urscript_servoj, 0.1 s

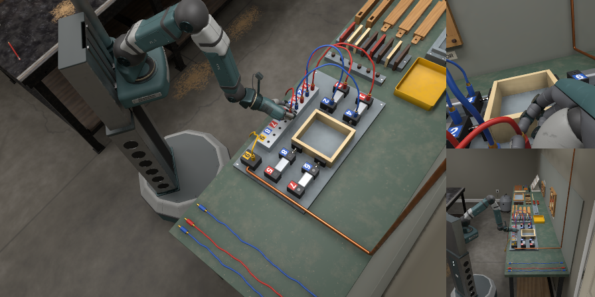R joints 30 50 123 -55 65, 573 -252 907, 78 18 -60, 24 -97 2, 0, tips 19 36 105, 20 55 107, 6 43 71. Torso joints 695. Base. Camera 326 -1014 2100, -3 50 -87, 96 -22 -16
servoj([0.5212, 0.8804, 2.1402, -0.9602, 1.1337])
rq_move(255)
set_thumb([0.019, 0.036, 0.105])
set_index([0.020, 0.055, 0.107])
set_middle([0.006, 0.043, 0.071])
set_torso([0.695])
set_base([0.000, 0.000, 0.0000])

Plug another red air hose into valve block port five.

servoj([0.5175, 0.9250, 2.1206, -0.9750, 1.1274])
rq_move(254)
set_thumb([0.020, 0.051, 0.097])
set_index([0.022, 0.041, 0.097])
set_middle([0.006, 0.043, 0.068])
set_base([0.000, 0.000, -0.0001])
